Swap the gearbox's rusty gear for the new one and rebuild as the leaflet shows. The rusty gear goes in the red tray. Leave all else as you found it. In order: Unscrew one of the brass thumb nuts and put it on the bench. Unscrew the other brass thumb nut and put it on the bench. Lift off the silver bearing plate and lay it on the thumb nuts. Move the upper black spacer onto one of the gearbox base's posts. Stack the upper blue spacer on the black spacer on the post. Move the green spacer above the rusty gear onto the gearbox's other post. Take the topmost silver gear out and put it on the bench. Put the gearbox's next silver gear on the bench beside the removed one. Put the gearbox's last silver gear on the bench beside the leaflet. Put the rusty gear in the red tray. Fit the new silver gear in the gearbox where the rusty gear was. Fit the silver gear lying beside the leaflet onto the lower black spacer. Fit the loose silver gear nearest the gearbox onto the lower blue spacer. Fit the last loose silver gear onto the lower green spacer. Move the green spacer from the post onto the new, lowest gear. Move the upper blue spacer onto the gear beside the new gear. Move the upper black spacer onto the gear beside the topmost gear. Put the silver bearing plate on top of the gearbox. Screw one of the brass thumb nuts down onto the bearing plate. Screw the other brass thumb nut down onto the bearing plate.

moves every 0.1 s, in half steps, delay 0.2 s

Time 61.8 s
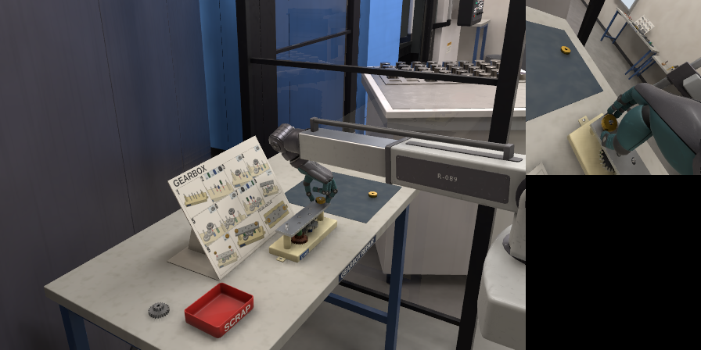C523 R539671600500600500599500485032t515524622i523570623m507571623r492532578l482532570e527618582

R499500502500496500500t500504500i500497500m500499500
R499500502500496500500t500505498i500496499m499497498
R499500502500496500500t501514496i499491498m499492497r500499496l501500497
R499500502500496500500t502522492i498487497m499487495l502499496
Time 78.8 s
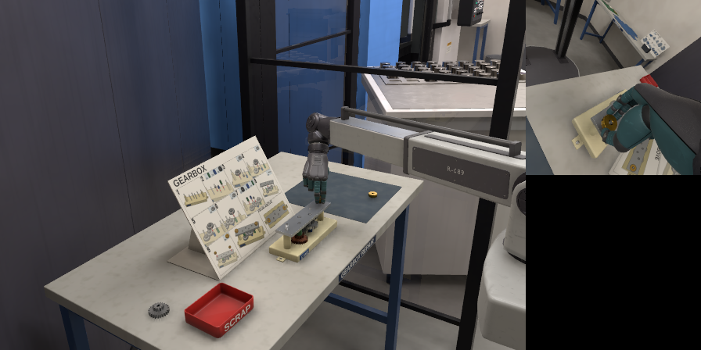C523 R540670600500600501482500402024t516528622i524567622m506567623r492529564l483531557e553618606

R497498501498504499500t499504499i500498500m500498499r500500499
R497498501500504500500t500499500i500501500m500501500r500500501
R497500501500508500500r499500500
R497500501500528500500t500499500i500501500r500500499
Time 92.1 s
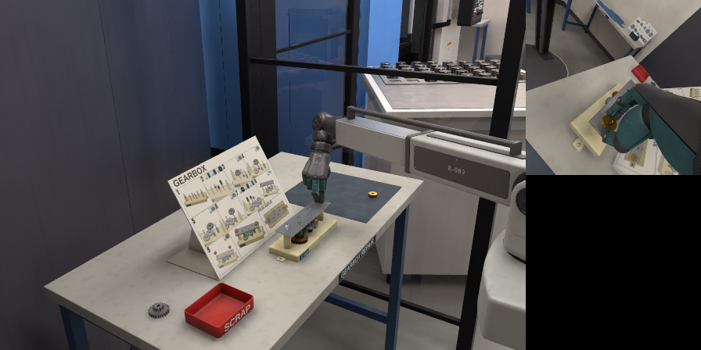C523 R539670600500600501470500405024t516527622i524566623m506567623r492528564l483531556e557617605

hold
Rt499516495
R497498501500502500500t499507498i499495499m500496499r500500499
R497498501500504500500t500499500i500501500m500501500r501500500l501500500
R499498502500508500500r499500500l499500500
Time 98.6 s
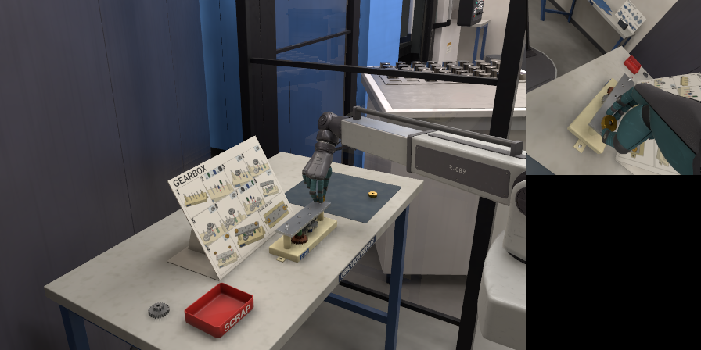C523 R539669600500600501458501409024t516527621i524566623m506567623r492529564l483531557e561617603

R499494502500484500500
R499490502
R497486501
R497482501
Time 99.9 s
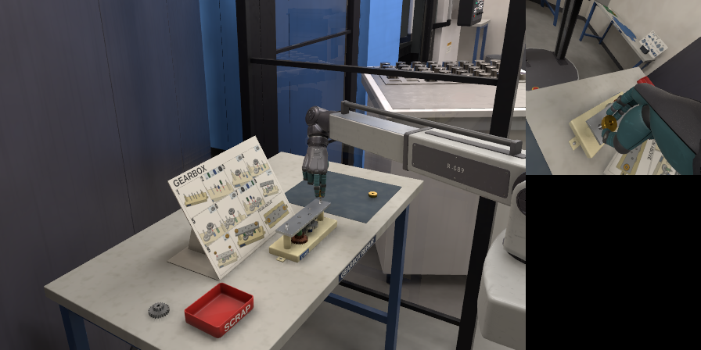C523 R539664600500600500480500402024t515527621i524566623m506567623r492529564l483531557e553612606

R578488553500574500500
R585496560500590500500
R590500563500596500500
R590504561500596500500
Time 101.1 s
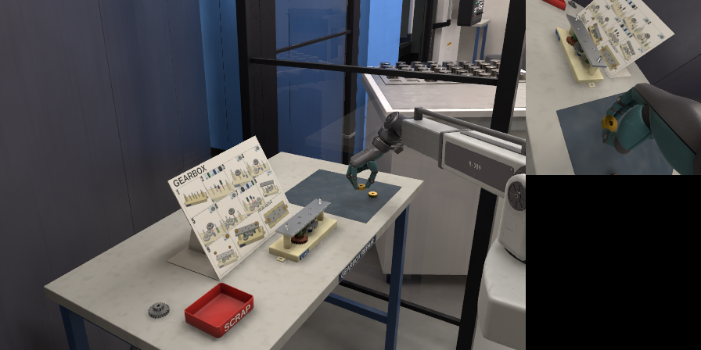C523 R577675626500600499400500502024t515527621i523566623m506567623r493529564l483531556e608622605

R498528499
R498508499
hold
hold
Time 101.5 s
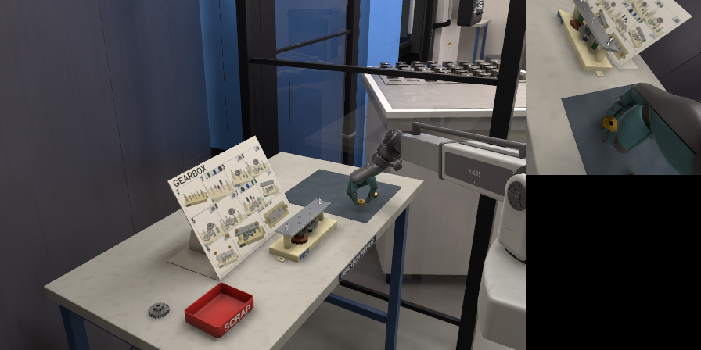C523 R577687626500600500400500502024t515527621i523566623m506567623r493529564l483531556e609632605

R497506501
R497512501
R500514500
R500512500
hold
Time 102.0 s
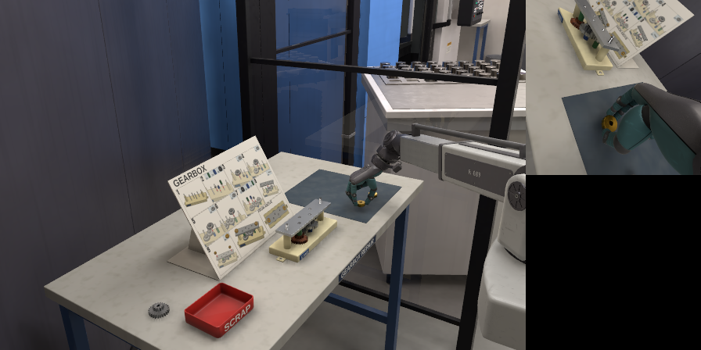C523 R577689626500600500400500502024t515527621i523566623m506567623r493529564l483531556e608633605

R497502501
hold
hold
Rt501512497i499492499m500493498
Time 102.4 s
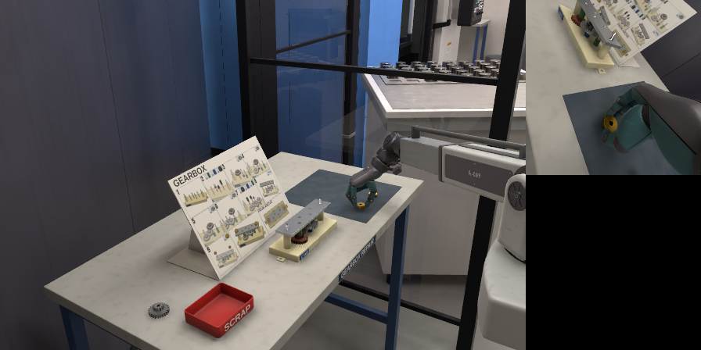C523 R577690626500600500400500502024t515527621i523566623m506567623r493529564l483531556e608635605

Rt500504499i500497499m500497499r500500499
Rt500499500i500501500m500501500r500500501
Rr499500500
Ri500502500m500501500r500500499
Rt500500499i500502500m500501500r500500499
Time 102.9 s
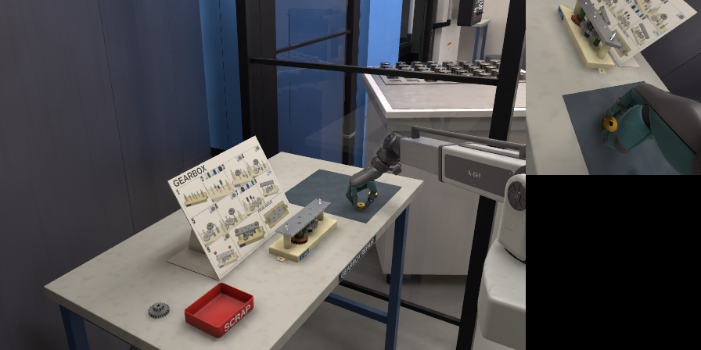C523 R577690626500600500400500502027t515525622i524566623m506568623r493529564l483531556e608635605

Rt500497500i500503500m500503500
Rt500493500i500507499m500508499r500500503l500499503
Rt500490500i500510499m500510499r499499505l499500505
Rt500489501i500512500m500511500r499501509l499501510
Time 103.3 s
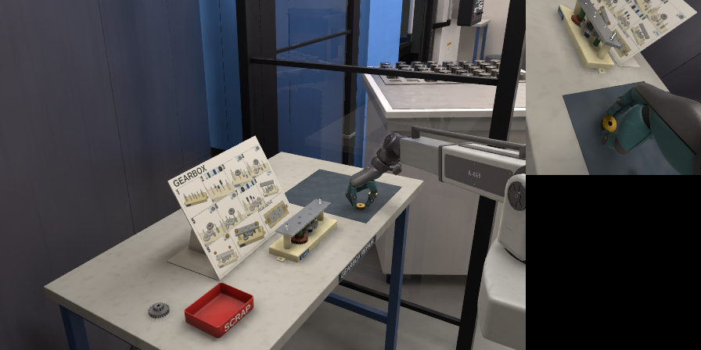C523 R577690626500600500400500502030t515525621i524569624m506570624r493529565l483531557e608635605

Rt500489501i500511500m500510500l499501507
Rt500488500i500511500m500510500l500501504
Rm500508500r500501503l500501502
Rt500496500i500505500r500501503l500501502
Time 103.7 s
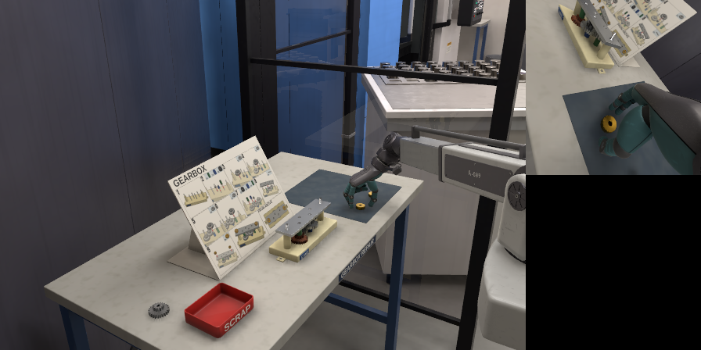C523 R577690626500600500400500502055t515512622i524582623m506582623r492529573l482531565e608635605

Rr500502503l500501505
hold
R500496500
R500478500
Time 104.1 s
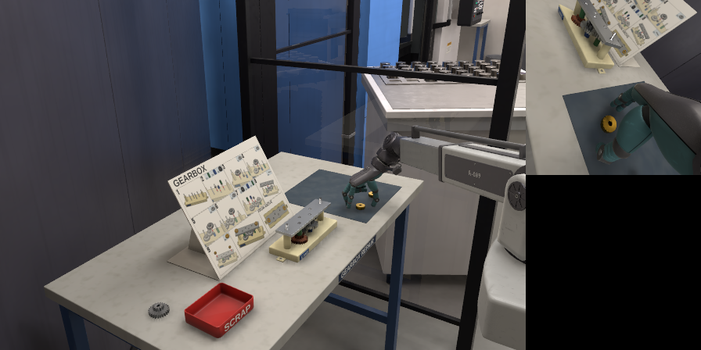C523 R577690626500600500400500502070t515505622i524590623m506590623r492531577l482532568e608635605

R498458499
R497438501
R498424499
R493414496500502500500
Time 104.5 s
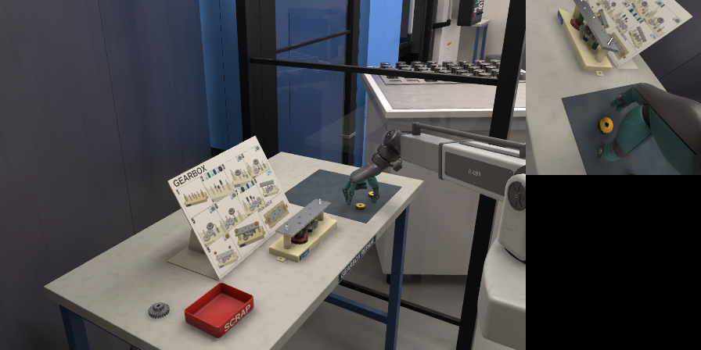C523 R577686626500600500400500502070t515505622i524590623m506590623r492532578l482532570e608631605

R487416490500504500500
R474422477500508500500
R457432463500512500500
R440454448500518500500
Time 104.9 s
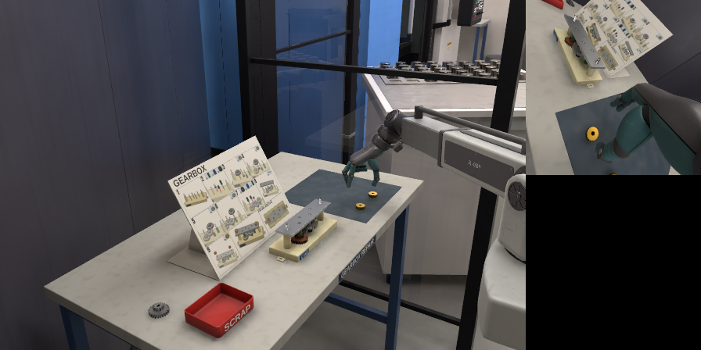C523 R576669625500600500400500503070t515505622i524590623m506590623r492532578l482532570e608616603

R431474440499522502500
R425490434499522502500
R422496432500524500500
R421500429500524500500
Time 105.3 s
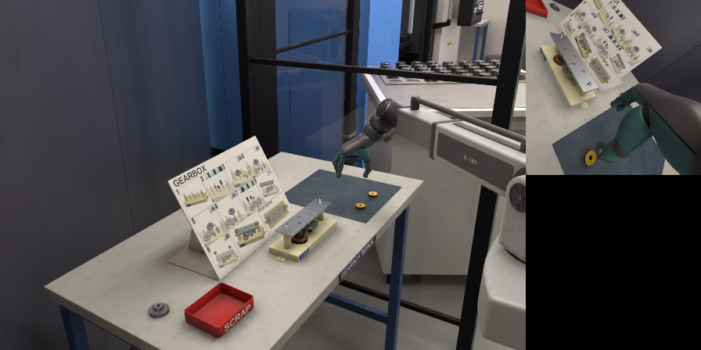C523 R565658615500600500401500516070t515505622i524590623m506590623r492532578l482532570e599607590

R421500429499524502500
R423500430499524502500
R423502430500524500500
R423502430500522500500
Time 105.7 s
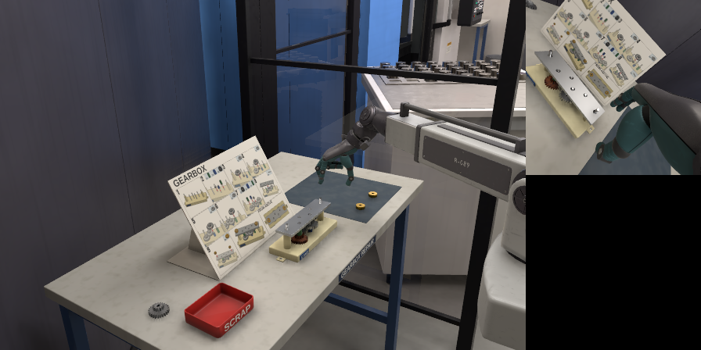C523 R548657600500600500406500533070t515505622i524590623m506590623r492532578l482532570e585606572

R423504433500522500500
R434522442500520500500
R450542456500516500500
R472548476
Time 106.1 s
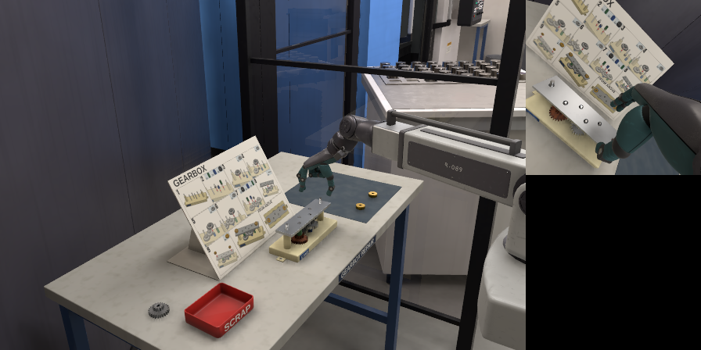C523 R532658585501600500413501549070t515505622i524590623m506590623r492532578l482532570e571607554

R488544493
R497526501499500502500
hold
hold
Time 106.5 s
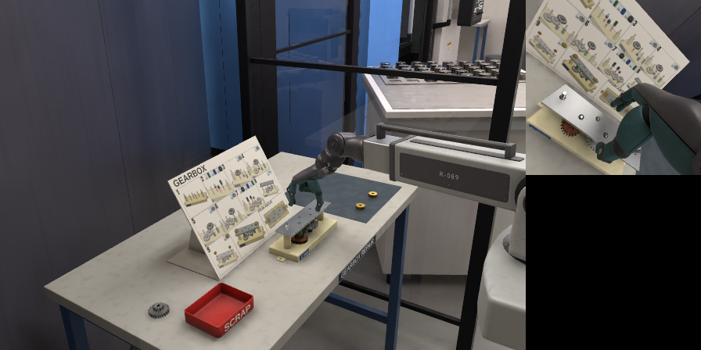C523 R525667579501600500417501555070t515505622i524590623m506590623r492532578l482532570e565614547

R500500500
R500504500
R501516503500502500500
R500528507
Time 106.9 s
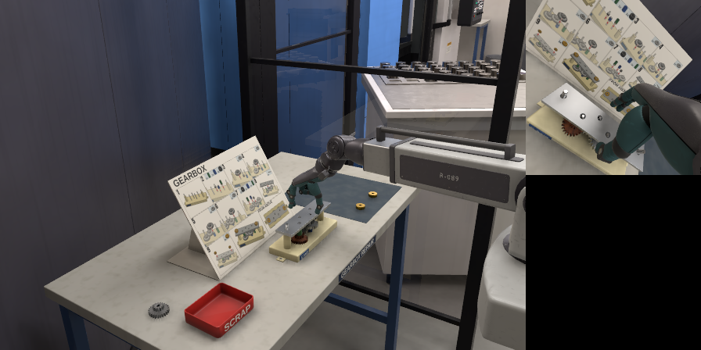C523 R525668579500600500417500555070t515505622i524590623m506590623r492532578l482532570e565615548

R499534506500502500500
R501532503
R500518500
R499506502
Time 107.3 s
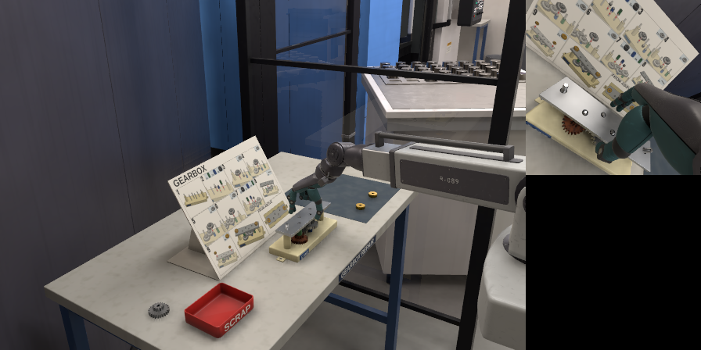C523 R525674580500600499417500556070t515505622i524590623m506590623r492532578l482532570e565619548

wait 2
Rt500503500i500499500m500499500
Rt500506500i500496501m500495500
Rt500510500i500492500m500492500
Rt500510500i500490500m500489500
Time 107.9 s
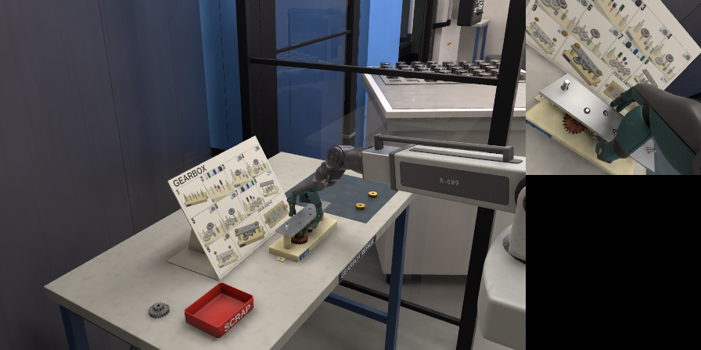C523 R525675580500600500417500556068t515506622i524589623m506590623r492532578l482532570e565621548

Rt500499500i500501500m500500499
Rt501505499i499500500m500499499r500499497l501500498
Rt501514497i499495500m500495498r500499496l501499496
Rt502522496i499489500m500489499r500499496l502499496
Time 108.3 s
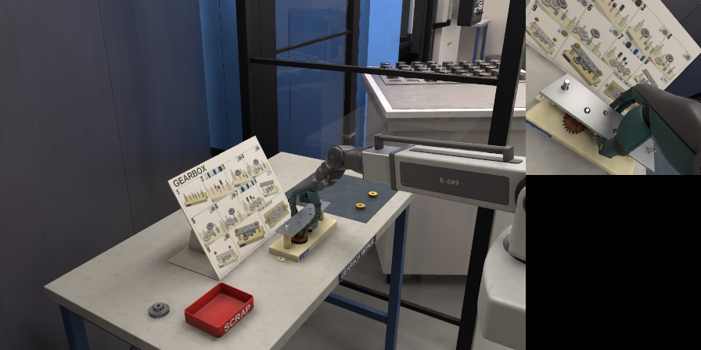C523 R525675580500600500417500556057t515512622i524584623m506583623r492532578l482532570e565621548

Rm500490499r500499496l502499496
Rt502521495i500489499m500488498r500499496l501499496
Rr500499496l501499496
Rr500499496l501499496
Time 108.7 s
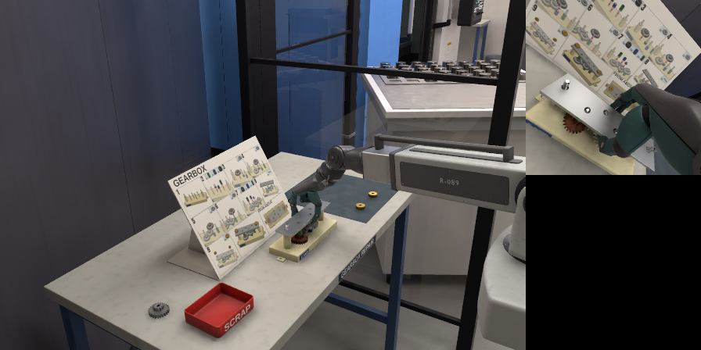C523 R525675580500600500417500556051t515515622i523581623m506581623r492530574l483531565e565621548

Rt501522495r500499496l501500496
Rr500499496
Rr500499496l500500498
Rr500499496l500500498
hold
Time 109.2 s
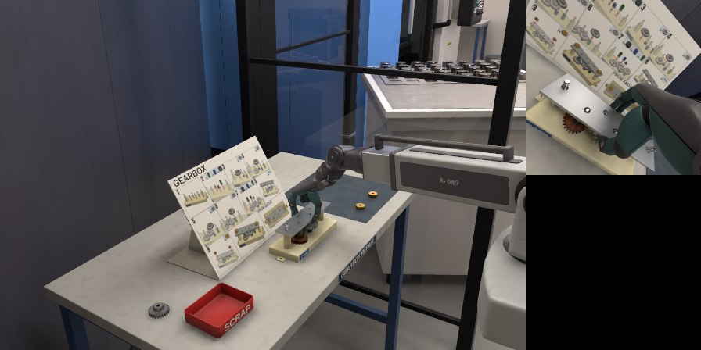C523 R525675580500600500417500556051t515515622i524581623m507581622r492529568l484530559e565621548

hold
R500480500t502522495r499500497l500501500
R500458500
R499442502
R501440505
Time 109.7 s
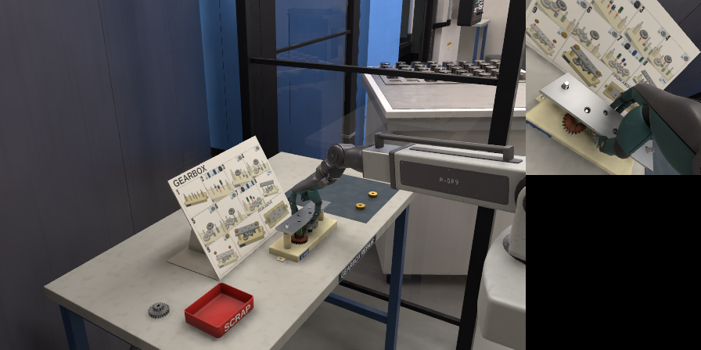C523 R525673580500600500417500556051t515515622i524581623m507581622r492528565l483531557e565620548

R518440520
R537448539
R558468558
R572488574
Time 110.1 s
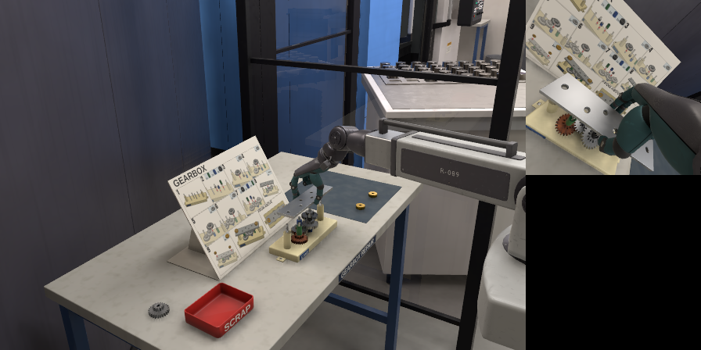C523 R528660582500600500417500556051t516515622i524581623m507581622r492528564l483531556e567610549

R580498581
R581500579
R579500578
R578500580
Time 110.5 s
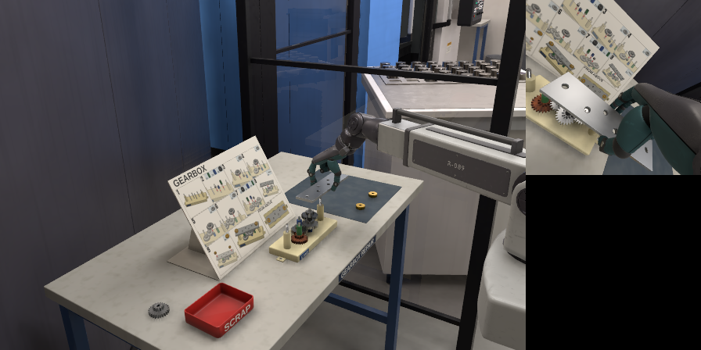C523 R543658597500600499417500556051t516515622i524581623m507581622r492528564l483531556e578607561

R580498581
R580498581
R579498578
R578502577
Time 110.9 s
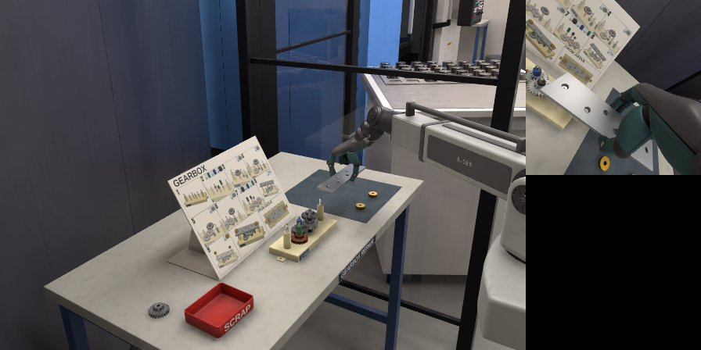C523 R561658614500600499417500556051t516515622i524581623m507581622r492528564l483531556e592607576

R574514575503498499500
R568530569
R554554553
R536574538
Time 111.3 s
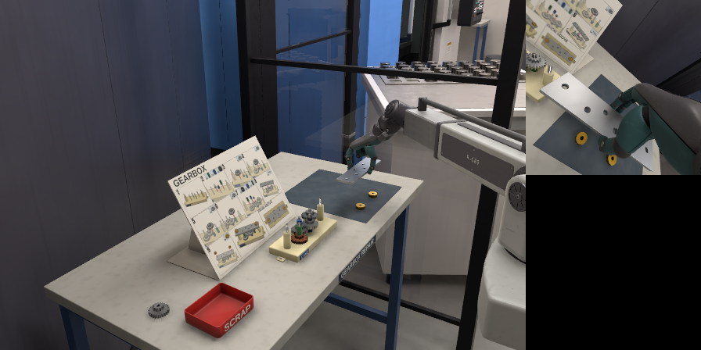C523 R577660630500600500417500555051t516515622i524581623m507581622r492528564l483531556e606608592

R520588521
R507588509
R502572501
R498554499
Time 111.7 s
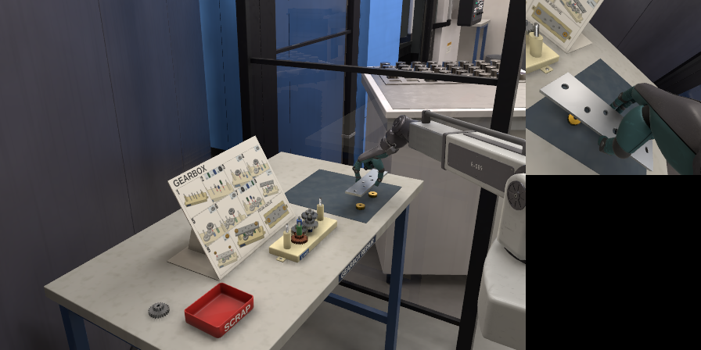C523 R584677637500600500417500555051t516515622i524581623m507581622r492528564l483531556e613621601

R498528499
hold
hold
hold
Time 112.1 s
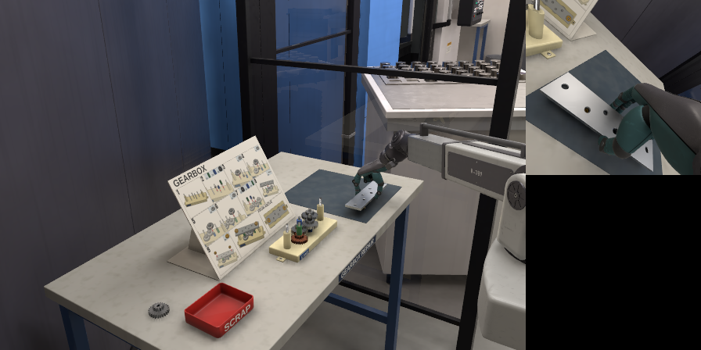C523 R585687637500600500417500555051t516515622i524581623m507581622r492528564l483531556e613632601

hold
hold
hold
R497496501
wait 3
R498506499
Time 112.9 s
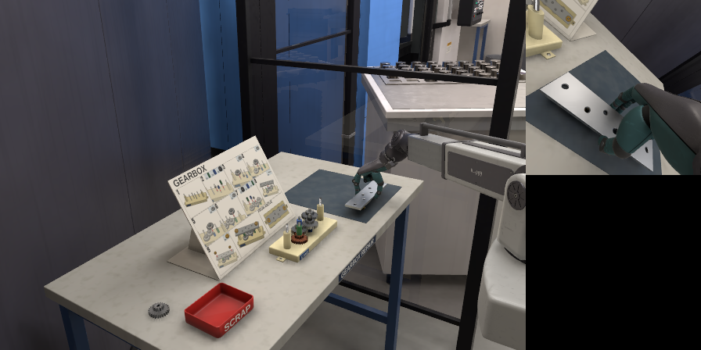C523 R584686638500600500417500555051t516515622i524581623m507581622r492528564l483531556e613631601

R498512499
R498514499
R498512499
hold
hold
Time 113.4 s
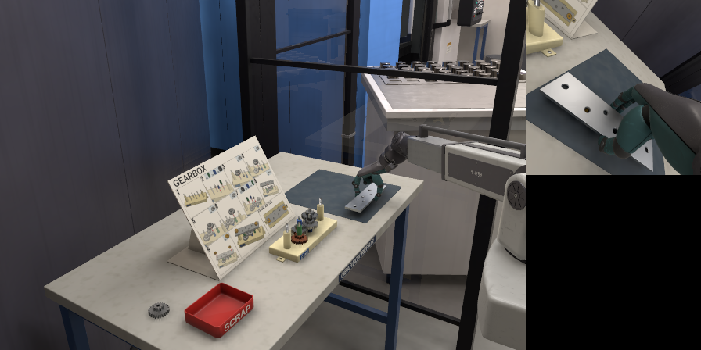C523 R584689637500600500417500555051t516515622i524581623m507581622r492528564l483531556e613633601

hold
R499500502t500511498i499495500m500494499r500500499
Rt501500500i499500500m500499500r500500501l500500501
Rt500499500i500501500m500501500r499500500l499500500
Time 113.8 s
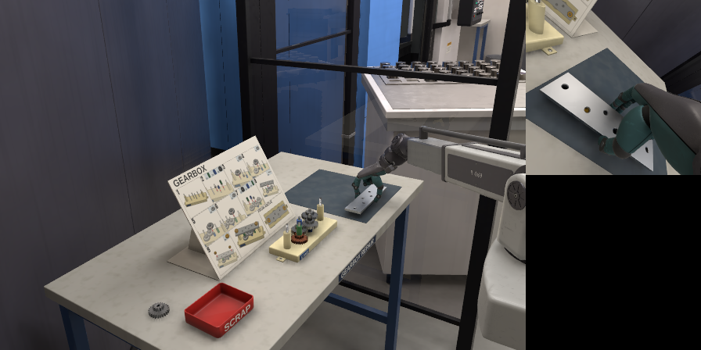C523 R584690637500600500417500555051t516515622i524581623m507581622r492528564l483531556e613634601

R498498499r500500499l500500499
Rt500499500i501501500m500501500r500500499l501500500
Ri500501500m500501500l501500500
Rt500495500i500505500m500505500r500500501l500500501
Rt500492500i500507500m500508500r500501505l500500506
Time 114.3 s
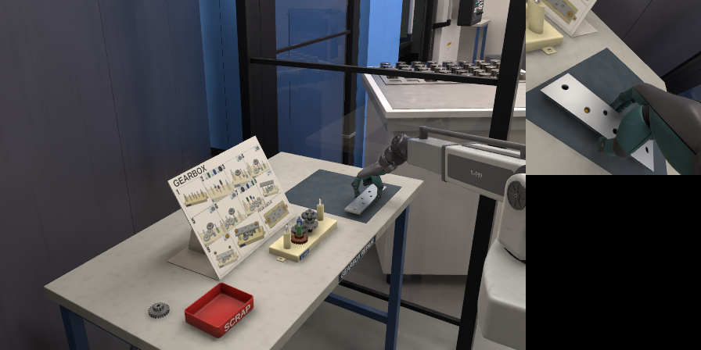C523 R584690637500600500417500555055t516513622i524583623m507583623r492528564l483531556e613634601

Rm500506500r500501506l500500510
Rt499496500r500503507l500500506
Rr500502507l500501507
Rr499502506l500501506
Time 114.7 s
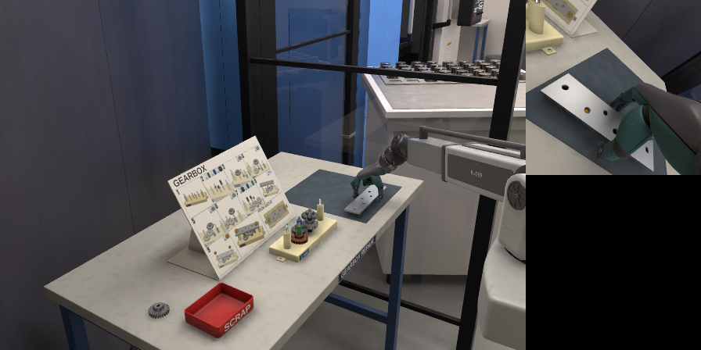C523 R584689637500600500417500555070t516505622i524590623m507590623r492529570l482531563e613634601

Rl500501506
Rl500501502
R498486499r500500501l500501502
R498464499
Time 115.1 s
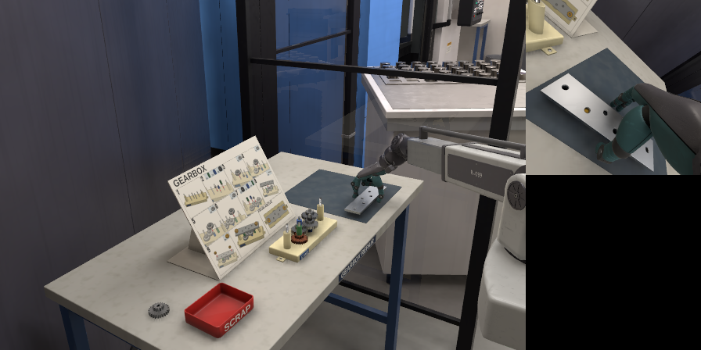C523 R584689637500600500417500555070t515505622i524590623m507590623r491532577l482532569e613634601

R497440501
R497422501
R494412494
R485410486
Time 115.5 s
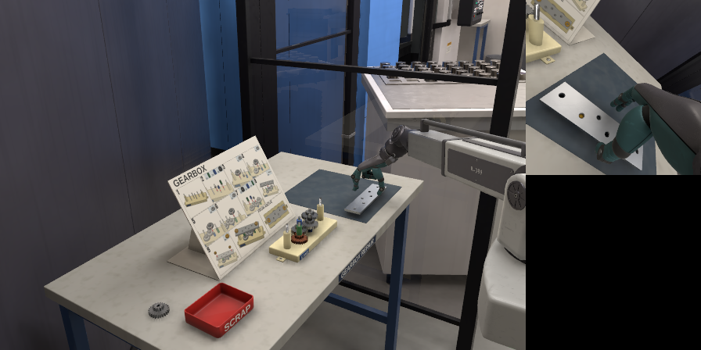C523 R584680637500600500417500555071t515505622i524590623m507590623r491532578l482532570e613628601

R470418473
R452434452498498499500
R438456437498496499500
R427478428500496500500
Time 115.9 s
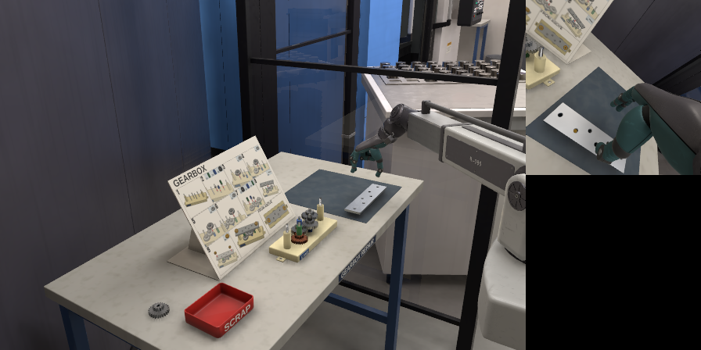C523 R580662633500600501417500555071t515505622i524590623m507590623r491532578l482532570e610612597

R422492423500496500500
R422498420499496502500
R421500422499496502500
R421502422497496501500
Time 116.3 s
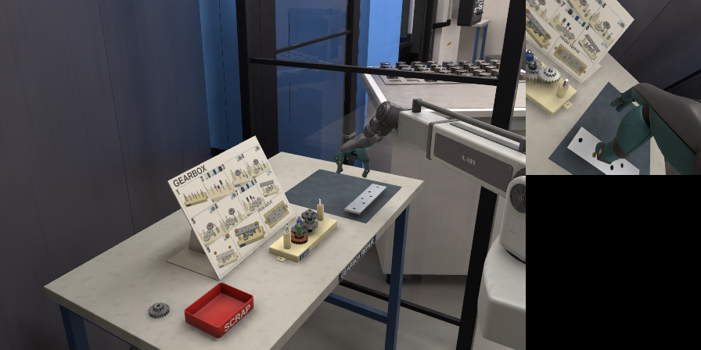C523 R565657617501600501415500553071t515505622i524590623m507590623r491532578l482532570e599607584

R421502422497496501500
R422500420500496500500
R422500420500494500500
R421500422
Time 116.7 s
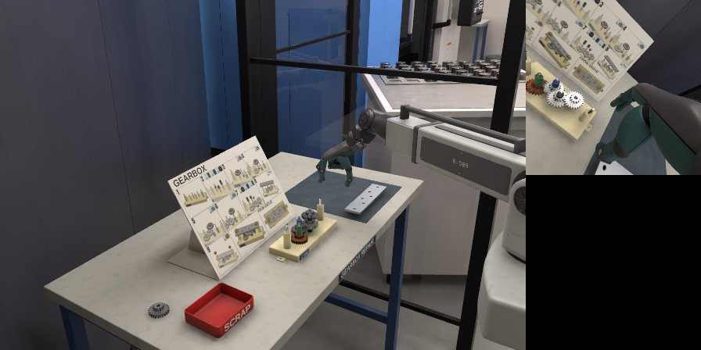C523 R548658601500600500414500551071t515505622i524590623m507590623r491532578l482532570e586607569

R427514431499496502500
R442540442
R462556463499498502500
R483556485
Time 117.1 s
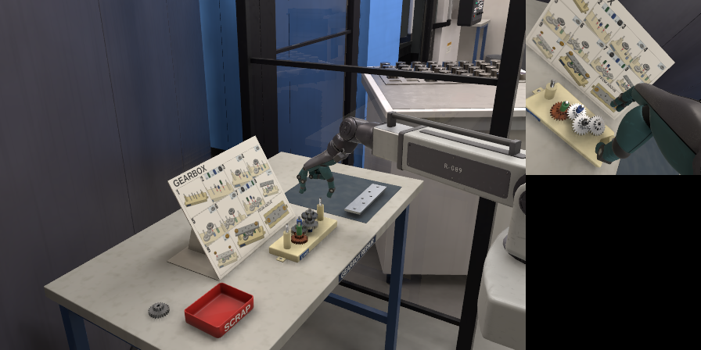C523 R533660585501600500412500548071t515505622i524590623m507590623r491532578l482532570e573607555

R497540498
R500520500
hold
hold
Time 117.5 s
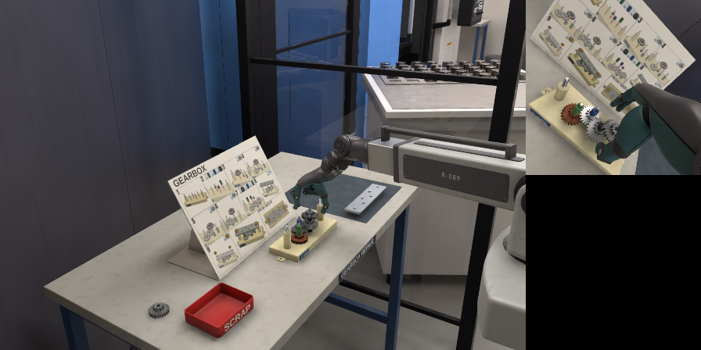C523 R529670581500600500412500547071t515505622i524590623m507590623r491532578l482532570e569616551

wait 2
R501500503
hold
R501502503
hold
R499500502
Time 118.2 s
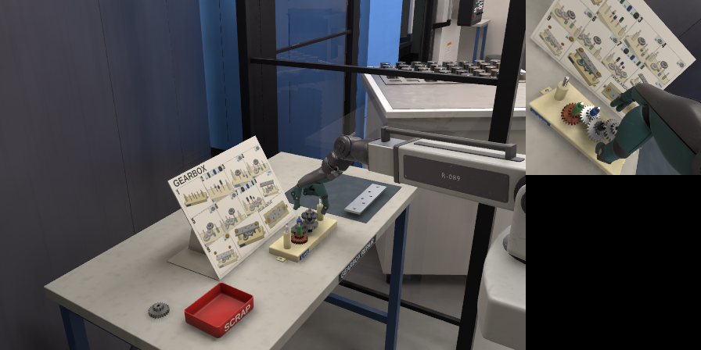C523 R529670581500600500412500547071t515505622i524590623m507590623r491532578l482532570e570617551

hold
Rt500502500i500499500m500498500
Rt500506500i500496500m500495500
Rt500509500i500492500m500491500
Rt500511500i500490500m500489500
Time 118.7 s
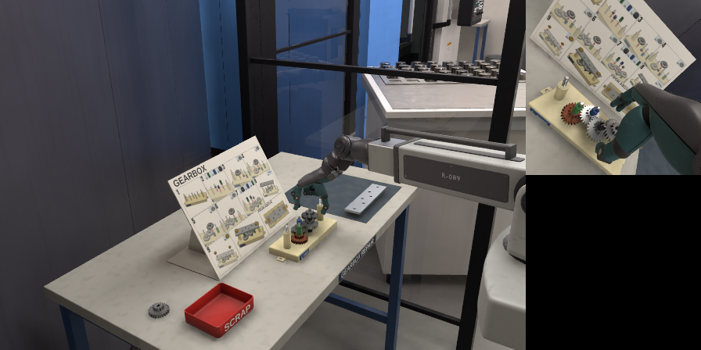C523 R529670581500600500412500547069t515505622i524589623m507589623r491532578l482532570e570617551

Ri500489500m500489500
Rt500506500i500489500m500489500
Rt500504500i500490500m500495500
Rt500505500i500495500m500495500
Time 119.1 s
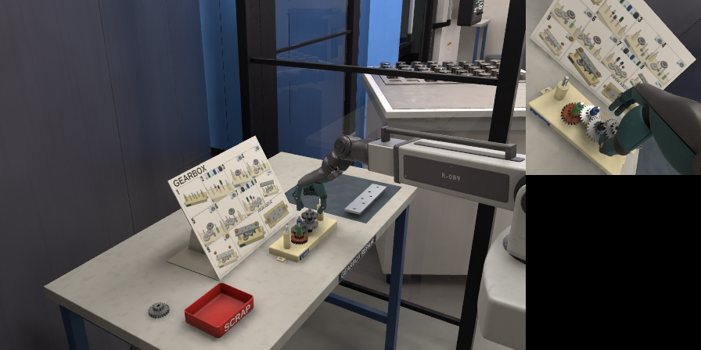C523 R529670581500600500412500547045t515516622i524577623m507576623r491532578l482532570e570617551

Rt500506500i500497500
Rt500499500i499500500m499500500
Rt501509497i499493499m499493498r500499498l501500499
Rt500502500i500499500m500499500r500500499l501500501
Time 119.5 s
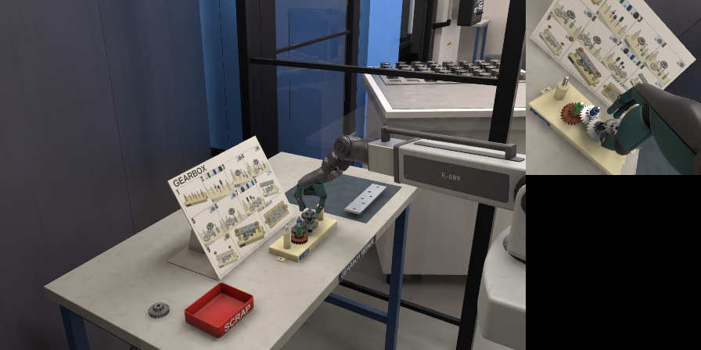C523 R529670581500600500412500547033t515522622i524570623m507570623r491532578l482532570e570617551

Rt500504499m500499500
Rt501515496i500494499m500494498r500499497l501500499
R499504502t500500501i500501500m500501500r500500499l500500501
R501516503t500504500i500498500m500498500l500501500
